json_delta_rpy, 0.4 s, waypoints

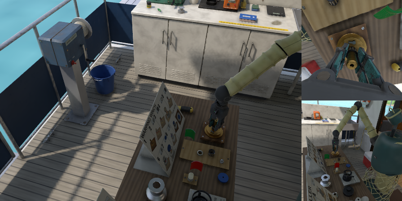R 613 -331 899, 1 0 -100, 84 -54 0, 28. Camera 654 686 1960, 24 -70 -68, -95 -32 0

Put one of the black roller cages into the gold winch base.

{"arm": {"position": {"x": -0.2, "y": 0.6, "z": -0.3}, "rotation": {"roll": -0.1, "pitch": 0.0, "yaw": 0.0}, "grip": 0.37}}
